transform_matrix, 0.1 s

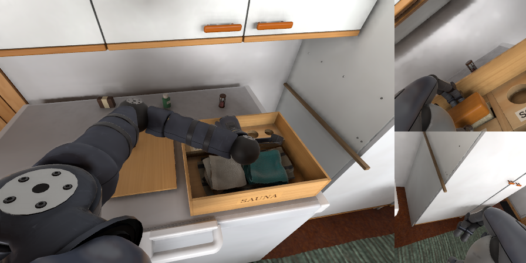R 436 -297 233, 0 0 -100, 100 0 0, 32, tips 15 23 124, 24 70 125, 6 71 125, -10 40 66, -21 39 60. L 560 236 66, 36 27 -89, -60 -66 -44, 31, tips 15 -24 124, 24 -70 125, 6 -70 125, -10 -42 56, -22 -42 51. Base. Head 37 45. Camera 116 48 544, 57 43 -71, 60 -80 0
right matrix: 0.003 1.000 0.002 0.436 1.000 -0.003 0.000 -0.297 0.000 0.002 -1.000 0.233; gripper: 0.032; thumb: 0.015 0.023 0.124; index: 0.024 0.070 0.125; middle: 0.006 0.071 0.125; ring: -0.010 0.040 0.066; little: -0.021 0.039 0.060
left matrix: 0.710 -0.605 0.360 0.560 -0.700 -0.663 0.266 0.236 0.078 -0.441 -0.894 0.066; gripper: 0.031; thumb: 0.015 -0.024 0.124; index: 0.024 -0.070 0.125; middle: 0.006 -0.070 0.125; ring: -0.010 -0.042 0.056; little: -0.022 -0.042 0.051
base: 0.000 0.000 0.000
head: 0.645 0.784

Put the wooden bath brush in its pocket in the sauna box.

right matrix: 0.003 1.000 0.002 0.436 1.000 -0.003 0.000 -0.296 0.000 0.002 -1.000 0.233; gripper: 0.033; thumb: 0.015 0.024 0.124; middle: 0.006 0.070 0.125
left matrix: 0.710 -0.605 0.360 0.560 -0.699 -0.663 0.267 0.236 0.078 -0.442 -0.894 0.066; gripper: 0.030; thumb: 0.015 -0.023 0.124; ring: -0.011 -0.042 0.056
